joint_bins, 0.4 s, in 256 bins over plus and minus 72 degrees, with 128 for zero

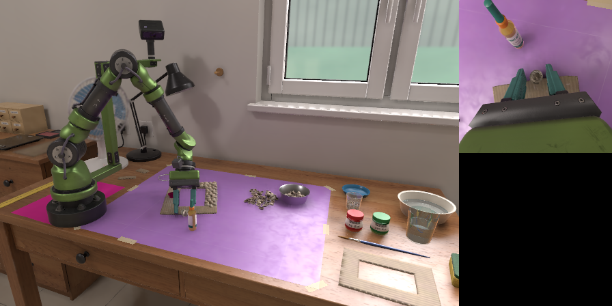R joints -29 32 11 121 -69 60 -49, 328 108 23, 23 -51 -83, -91 -41 0, 42. Camera 755 -638 502, -33 89 -32, 94 35 0

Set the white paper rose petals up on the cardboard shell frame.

128 128 128 128 128 128 128 64
